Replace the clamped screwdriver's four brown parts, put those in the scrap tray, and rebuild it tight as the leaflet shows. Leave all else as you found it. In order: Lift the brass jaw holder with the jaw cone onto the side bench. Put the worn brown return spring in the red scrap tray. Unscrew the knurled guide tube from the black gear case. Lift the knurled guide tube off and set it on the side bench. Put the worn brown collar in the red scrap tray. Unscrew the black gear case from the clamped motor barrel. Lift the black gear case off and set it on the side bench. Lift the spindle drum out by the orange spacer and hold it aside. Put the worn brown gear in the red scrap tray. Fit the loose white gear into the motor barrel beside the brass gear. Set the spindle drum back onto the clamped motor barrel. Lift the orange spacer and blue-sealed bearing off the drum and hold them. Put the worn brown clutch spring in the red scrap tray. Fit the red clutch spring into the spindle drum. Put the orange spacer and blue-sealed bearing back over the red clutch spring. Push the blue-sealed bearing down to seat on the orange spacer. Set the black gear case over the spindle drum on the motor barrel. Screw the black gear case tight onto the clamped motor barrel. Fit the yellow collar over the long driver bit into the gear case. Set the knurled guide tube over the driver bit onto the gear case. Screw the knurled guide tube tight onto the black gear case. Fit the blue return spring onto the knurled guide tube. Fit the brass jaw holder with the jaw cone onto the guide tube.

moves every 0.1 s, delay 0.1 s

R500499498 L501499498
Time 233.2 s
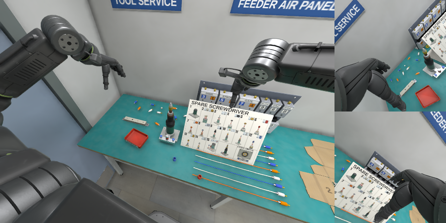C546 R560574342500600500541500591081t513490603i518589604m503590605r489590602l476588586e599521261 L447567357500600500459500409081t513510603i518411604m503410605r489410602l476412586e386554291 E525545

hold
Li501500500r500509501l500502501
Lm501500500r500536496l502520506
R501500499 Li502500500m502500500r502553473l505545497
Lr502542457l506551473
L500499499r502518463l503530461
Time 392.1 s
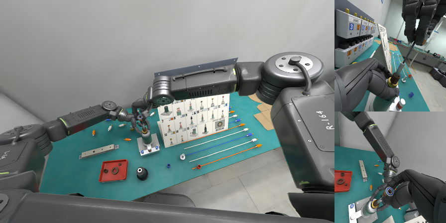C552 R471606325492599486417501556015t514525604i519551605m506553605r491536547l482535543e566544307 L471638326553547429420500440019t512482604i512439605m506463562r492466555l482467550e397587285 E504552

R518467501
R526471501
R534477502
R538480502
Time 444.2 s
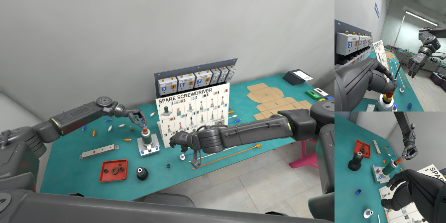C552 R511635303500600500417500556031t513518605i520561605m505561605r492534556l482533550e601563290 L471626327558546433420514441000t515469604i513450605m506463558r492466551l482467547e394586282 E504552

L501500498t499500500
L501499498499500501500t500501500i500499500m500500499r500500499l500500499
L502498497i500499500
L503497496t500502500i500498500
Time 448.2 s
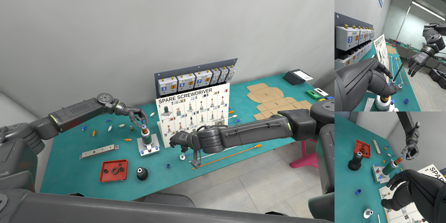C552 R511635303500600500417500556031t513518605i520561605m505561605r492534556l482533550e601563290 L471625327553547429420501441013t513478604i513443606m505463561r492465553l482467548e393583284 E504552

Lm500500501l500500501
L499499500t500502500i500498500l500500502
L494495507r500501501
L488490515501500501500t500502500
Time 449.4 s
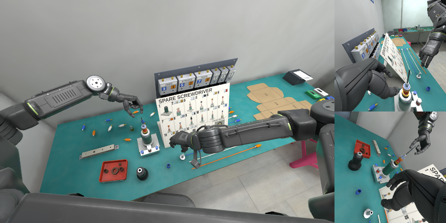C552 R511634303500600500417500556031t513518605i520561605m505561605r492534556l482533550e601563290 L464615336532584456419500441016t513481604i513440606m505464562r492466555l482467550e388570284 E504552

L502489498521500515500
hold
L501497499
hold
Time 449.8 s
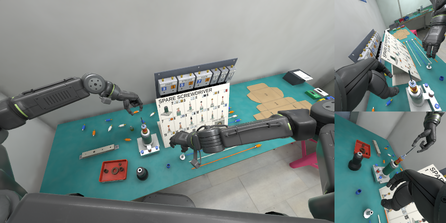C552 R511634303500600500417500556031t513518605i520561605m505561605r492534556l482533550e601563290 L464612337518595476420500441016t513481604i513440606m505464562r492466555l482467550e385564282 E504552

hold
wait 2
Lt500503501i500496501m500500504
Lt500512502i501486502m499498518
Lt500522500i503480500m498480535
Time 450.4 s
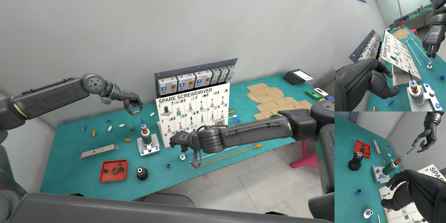C552 R511634303500600500417500556031t513518605i520561605m505561605r492534556l482533550e601563290 L464612337518595476419500441020t513483605i513437606m505464565r492466555l482467550e385564281 E504552

Lt500524498i505478497m499453536
Lt500518497i504484497m501455522
Li504491498m502468506
Lm501486500
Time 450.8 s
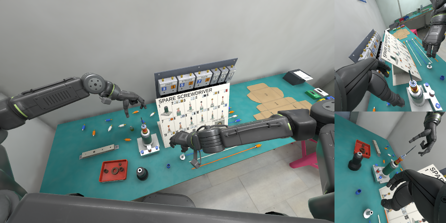C552 R511634303500600500417500556031t513518605i520561605m505561605r492534556l482533550e601563290 L464612337518595476419500441080t513508604i518412604m504420606r492466555l482467550e385564281 E504552

hold
Lm500498500
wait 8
L502497498501501500500t500498501i500501500
L507489493501506500500t500489502i500506501m500506500
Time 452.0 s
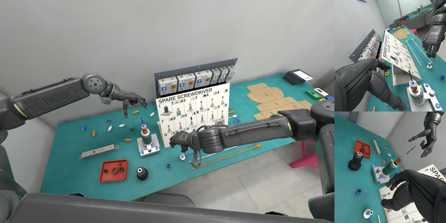C552 R511634303500600500417500556031t513518605i520561605m505561605r492534556l482533550e601563290 L464612337518595476419500441081t513510603i520413605m505410605r492466555l482467550e385564281 E504552

L515479486501512501500t500484501i500510500m500512500
L527474473501518501500i500507499m500512500
L538474462501524501500t500491499i500504498m500512500
L541479450501527500500t500496500i500506499m500505500e514496518
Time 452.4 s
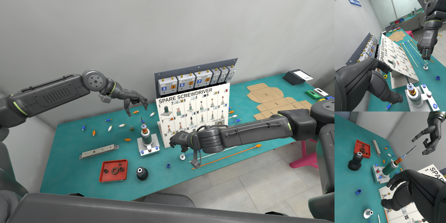C552 R511634303500600500417500556031t513518605i520561605m505561605r492534556l482533550e601563290 L469606332514596475413500451059t513495604i519425606m505423605r492466555l482467550e386563284 E504552

L539487442501528500500t500497500i500504500m500505500
L528497435501529500500t500497500i501500500m500501500
L516506432501529500500t500492500i500501500m500503500l500500499
L501518432501529500500t500499500i500502500l501500500
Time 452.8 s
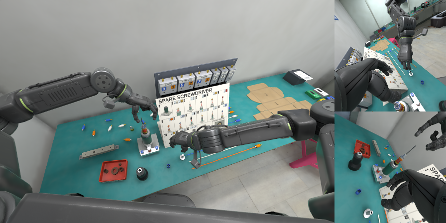C552 R511635303500600500417500556031t513518605i520561605m505561605r492534556l482533550e601563290 L480603314506596474402500480050t513490604i520428605m505428605r492466555l482467550e389563287 E504552

L489527436500529500500t500496500i500504500m500503500
L480537442500529500500t500504500i500502500m500501500
L476545449500529500500
L476553458501529500500e495516487
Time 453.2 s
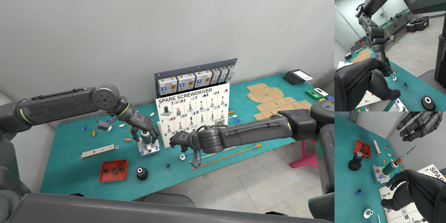C552 R511635303500600500417500556031t513518605i520561605m505561605r492534556l482533550e601563290 L478610297498597474400500507044t513488604i520431605m505431605r492466555l483467550e387566284 E504552

L479559466501529500500e501518494
L484563475501529500500
L489564482501527500500
L493557489501522500500
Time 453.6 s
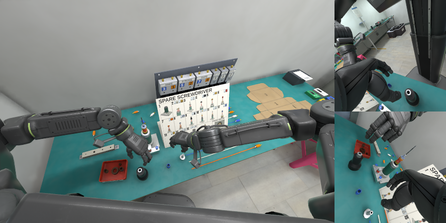C552 R511635303500600500417500556031t513518605i520561605m505561605r492534556l482533550e601564290 L470630286490597477409500541048t513491604i520431605m505431605r492466555l483467550e387574282 E504552

L497546493501515500500
L499529496
L500515498
hold
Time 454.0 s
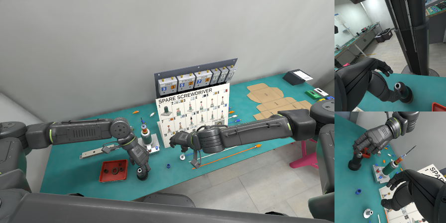C552 R511635303500600500417500556031t513518605i520561605m505561605r492534556l482533550e601564290 L469644283487597480417500555048t513491604i520431605m505431605r492466555l483467550e391580283 E504552

hold
hold
hold
L500508498
L500517498
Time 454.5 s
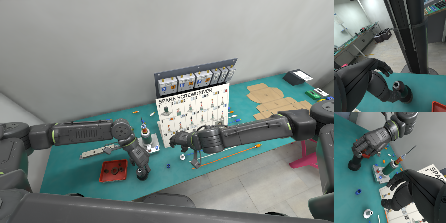C552 R511635303500600500417500556031t513518605i520561605m505561605r492534556l482533550e601564290 L469645283487597480417500555048t513491604i520431605m505431605r492466555l483467550e391580283 E504552

L500525498
L501528499
L501525499
L500519499
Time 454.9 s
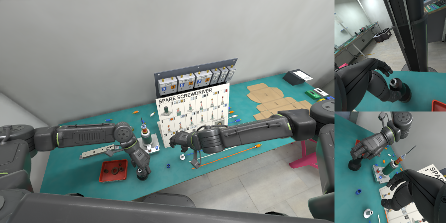C552 R511635303500600500417500556031t513518605i520561605m505561605r492534556l482533550e601564290 L469652283487597480417500555048t513491604i520431605m505431605r492466555l483467550e393584283 E504552

L500512499
hold
hold
hold
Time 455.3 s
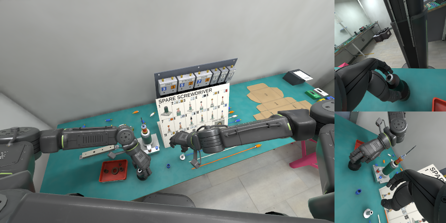C552 R511635303500600500417500556031t513518605i520561605m505561605r492534556l482533550e601564290 L469656283487597480417500555048t513491604i520431605m505431605r492466555l483467550e394585283 E504552

hold
Lt500497500i500503500m500503500
L500500499t500495500i500505500m500505500
Lt500495500i500505500m500505500
Lt500495500i500505500m500505500
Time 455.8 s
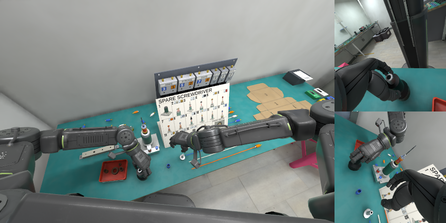C552 R511635303500600500417500556031t513518605i520561605m505561605r492534556l482533550e601564290 L469656283487597480417500555040t513487604i520435605m505435605r492466555l483467550e394585283 E504552

Lt500496500i500505500m500505500
Lt500496500i500505500m500505500
Lt500499500i500501500m500506500
L500500499t500498500i500501500m500501500
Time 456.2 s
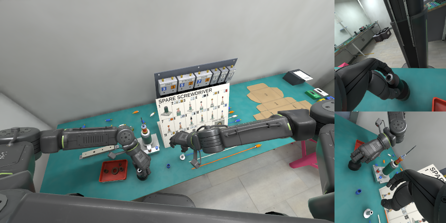C552 R511635303500600500417500556031t513518605i520561605m505561605r492534556l482533550e601564290 L469657283487597480417500555033t513485605i520439606m505440606r492466555l483467550e394585283 E504552

Lt500492498i500504499m500503498r500500499l500500499
L500499499t501486497i499507498m500505497r500500497l500500498
L500490499t501489498i499505499m500505498
L500478499500499500500t501489498i499506499m500505499l500500498e495488502
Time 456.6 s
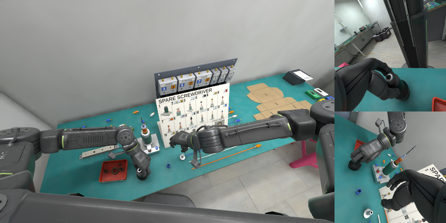C552 R511635303500600500417500556031t513518605i520561605m505561605r492534556l482533550e601564290 L469657283487597480417500555031t513484604i520440605m505440605r492466553l482467549e394585283 E504552

L500461500500494500500r500500498l501500498
L500446501500487500500r500500498
L500434503500481500500t501488498r500500498l500500498
L500428505500476500500t501487498i499507499m500506498r500500498l500500498
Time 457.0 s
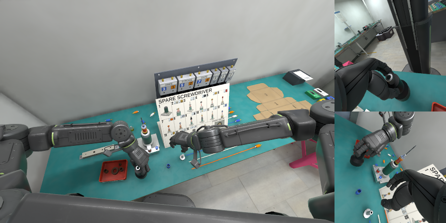C552 R511635303500600500417500556031t513518605i520561605m505561605r492534556l482533550e601564290 L469642284489597479411500546031t513484604i520440605m505440605r492466551l483467546e388578281 E504552

L500426509499474500500t501485497i499508498m500507498r499500498
L500426513499473499500r499499498l500499498
L500427518499473499500
L500428523500473500500r500499499
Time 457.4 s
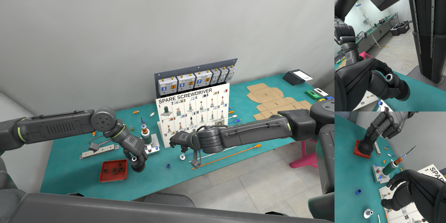C552 R511635303500600500417500556031t513518605i520561605m505561605r492534556l482533550e601564290 L469622287494597477403500523031t513483604i520440605m505440605r492466548l482467544e383570277 E504552

L501431529499473500500e491471494
L501434535499473500500
L502438542499473499500
L502443549500473499500
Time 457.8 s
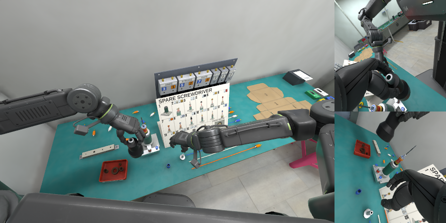C552 R511635303500600500417500556031t513518605i520561605m505561605r492534556l482533550e601563290 L469601296501597476400500495031t513483604i520440605m505440605r492465548l482466544e379560274 E504552

L502451556500473499500
L502461560500473500500
L503476559500475500500
L503490554500478500500
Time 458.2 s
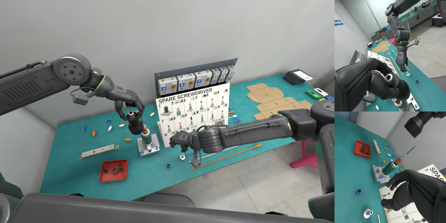C552 R511634303500600500417500556031t513518605i520561605m505561605r492534556l482533550e601563290 L470585316509597477407500463031t513483604i520440605m505440605r492465548l482466544e382556279 E504552

L502505540501483500500
L501514525501488500500e504502506
L501514512501493500500
hold
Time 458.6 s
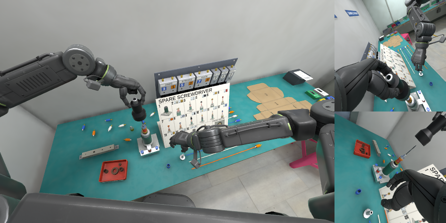C552 R511634303500600500417500556031t513518605i520561605m505561605r492534556l482533550e601563290 L470587326512597478413500450031t513483604i520440605m505440605r492465548l482466544e384556282 E504552

hold
hold
hold
hold
L501513498500481502500
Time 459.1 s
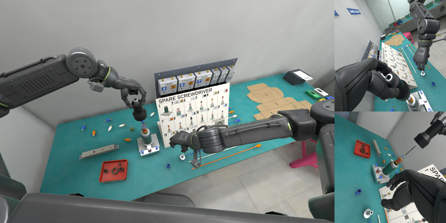C552 R511634303500600500417500556031t513518605i520561605m505561605r492534556l482533550e601563290 L470589327513597479414500448031t513483604i520440605m505440605r492465548l482466544e384556282 E504552

L501526497500463503500
L501539496500448502500
L500544495500442501500
L500547495501440500500
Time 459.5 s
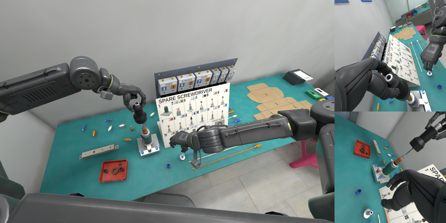C552 R511634303500600500417500556031t513518605i520561605m505561605r492534556l482533550e601563290 L470597327516597484439497421031t513483604i520440605m505440605r492465548l482466544e382558279 E504552

L501547496501440499500
L502540498502447498500
L502532498502455498500e522523522
L503526497502462499500e525495532
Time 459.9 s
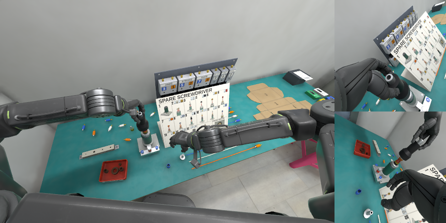C552 R511634303500600500417500556031t513518605i520561605m505561605r492534556l482533550e601563290 L470611327523597496496497400031t513483604i520440605m505440605r492465548l482466544e387567284 E504552

L504523496501464500500e535458547
Re500500500 L503519497500464500500e553424558
L499517499500462501500e571410558
L494513501500463502500e575419546
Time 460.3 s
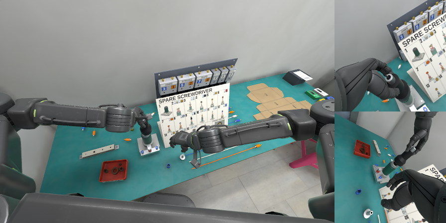C552 R512635303500600500417500556031t513518605i520561605m505561605r492534556l482533550e601564290 L473619326525597505533496406031t513483604i520440605m505440605r492465548l482466544e400551300 E504552

L492507501501473503500e556447528
Le533472513
hold
hold
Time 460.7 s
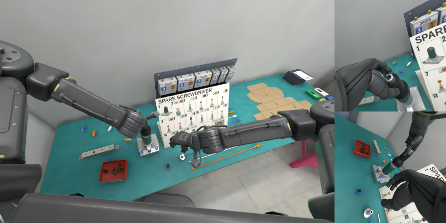C552 R511635303500600500417500556031t513518605i520561605m505561605r492534556l482533550e601564290 L470622326521597512557498418031t513483604i520440605m505440605r492465548l482466544e412538306 E504552

hold
hold
L500503499
L500505499
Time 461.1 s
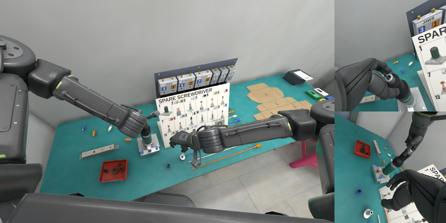C552 R511634303500600500417500556031t513518605i520561605m505561605r492534556l482533550e601564290 L470622326520597512559498419031t513483604i520440605m505440605r492465548l482466544e414537307 E504552

L500508499
L500508499
L500508498
L499508497
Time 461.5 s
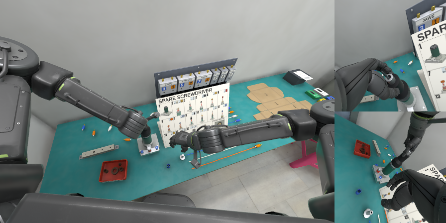C552 R511634303500600500417500556031t513518605i520561605m505561605r492534556l482533550e601564290 L470624326520597512559498419031t513483604i520440605m505440605r492465548l482466544e415539307 E504552

L499508497
L500508497
L500505498
hold
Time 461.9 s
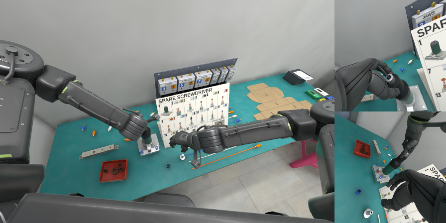C552 R511634303500600500417500556031t513518605i520561605m505561605r492534556l482533550e601564290 L470627326520597512559498419031t512483604i520440605m505440605r492465548l482466544e415541308 E504552

hold
hold
L500500500500507500500
L500501500500518500500
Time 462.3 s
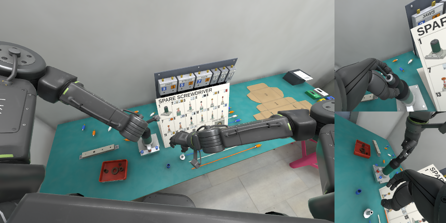C552 R511634303500600500417500556031t513518605i520561605m505561605r492534556l482533550e601564290 L470627326520597512558498418031t512483604i520440605m505441605r492465548l482466544e415541308 E504552

L500501501499538500500e457507477
L500501502499557500500t502486497i500507499m500506498r500499499l500499499e435518460
L500501502500571500500e425527447
L500501502501578499500e438522449
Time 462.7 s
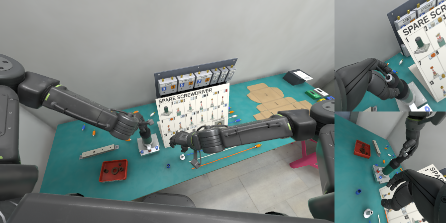C552 R511635303500600500417500556031t513518605i520561605m505561605r492534556l482533550e601564290 L471628326523597499512496401031t512483604i520440605m505440605r492465547l482465543e399545298 E504552

L501501502501578499500e461510464
L503501500501574497500
L503499501502559496500e517463510
L502499503503543496500t501488498m500508499r500499500e523466516
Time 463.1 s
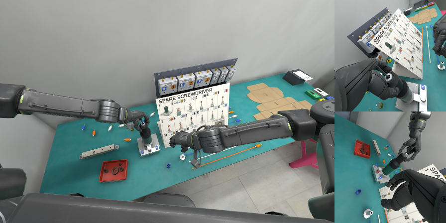C552 R512634303500600500417500556031t513518605i520561605m505561605r492534556l482533550e602564290 L471628325515597481437495423031t511482604i520439605m505439605r492465547l482465543e393541291 E504552

L501499504503530498500
L502499503503525499500
L502500501501526500500
L502500500500538500500
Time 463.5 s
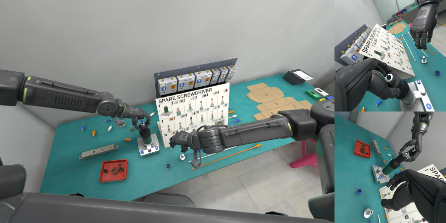C552 R511634303500600500417500556031t513518605i520561605m505561605r492534556l482533550e601564290 L470628327510597480416497446031t514484605i520440605m505442605r492464547l482465543e394541294 E504552

L502500500499554500500i499506499m500504499
L504500499499568499500t498485497e522538521
L504500498499577498500e539528532
Re499496502 L505500497498580497500e553516538
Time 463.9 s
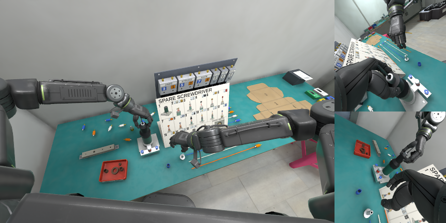C552 R511634303500600500417500556031t513518605i520561605m505561605r492534556l482533550e601564290 L471628327497597477400495495030t516483605i520439605m505441605r492464547l482465543e395551296 E504552

L504500496498581498500t496487497i499508499e562506539
L504500495499582499500e570492538
L504500495499582499500e578475533
L503500495499582500500e587458527
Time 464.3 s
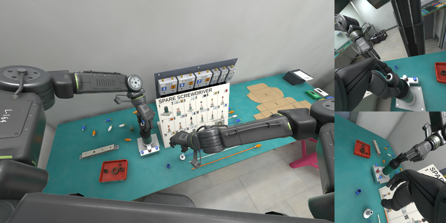C552 R511635303500600500417500556031t513518605i520561605m505561605r492534556l482533550e601563290 L471628326482597486432498573031t514483604i520439606m505441605r492464547l482465543e412554307 E504552

L502500495500582501500e588452518
L500499496500582501500e581456509
L499499496500582501500e565466502
L498500497500582502500e549472497
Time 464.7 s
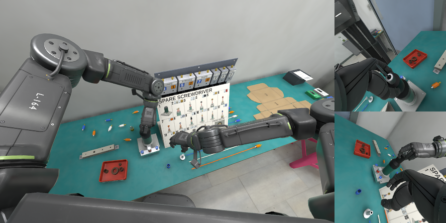C552 R511635303500600500417500556031t513518605i520561605m505561605r492534556l482533550e601563291 L471628325479597508523497597031t514483604i520440606m505441605r492464547l482465543e441538314 E504552

L497500497500580502500
L498500498500562501500e523481495
L499500498500538501500
L500500499
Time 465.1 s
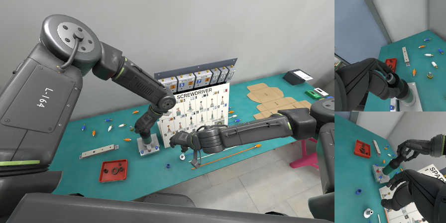C552 R511634303500600500417500556031t513518605i520561605m505561605r492534556l482533550e601563291 L471628325488597520581498559031t513483604i520439606m505440605r492464547l482465543e450531313 E504552

L501500499500507500500
L501500499
hold
L500499499500500500500
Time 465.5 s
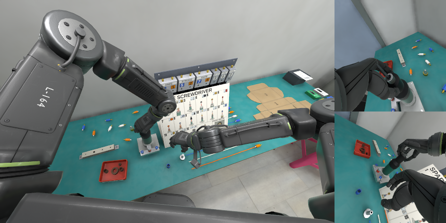C552 R511635303500600500417500556031t513518605i520561605m505561605r492534556l482533550e601563290 L471628325489597521584498554031t513483604i520439606m505440605r492464547l482465543e451531313 E504552

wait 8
L501500499500497500500t499493499i500505499m500504499
L501501499500494500500t500499500i500501500m500501500
L502501499500489500500t500501500i500499500m500499500
L502500500500483500500t500502500i499499500m500499500
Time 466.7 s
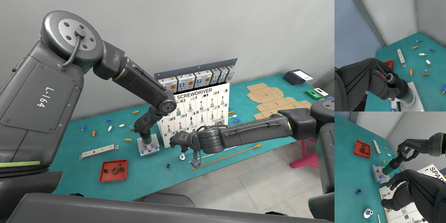C552 R511635303500600500417500556031t513518605i520561605m505561605r492534556l482533550e601563290 L471628325488597520582498557032t512483604i521438606m505439606r492464547l482465543e450531313 E504552

L502500501500464500500t500502500i499498500m500498500e490512503
L501500501500445499500t500503500i499498500m500498500e483516504
L501500502500430499500t500506500i500493499m500493499r500500501l500501502
L501499502500423500500t500505500i500493499m500494499r500500503l500501504
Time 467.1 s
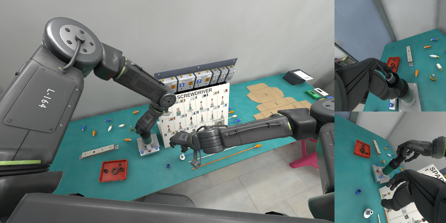C552 R511635303500600500417500556031t513518605i520561605m505561605r492534556l482533550e600563290 L471628325481597514553498585038t512486604i520435606m505436606r492464547l482465543e446535314 E504552

L500499503500420500500t500503500i500497500m500497500r500501503
L499499503499419500500r500502505e438528495
L498500503499419500500r500501503l501501503e425533487
L496500502499419499500i500501500r499500503e414539477
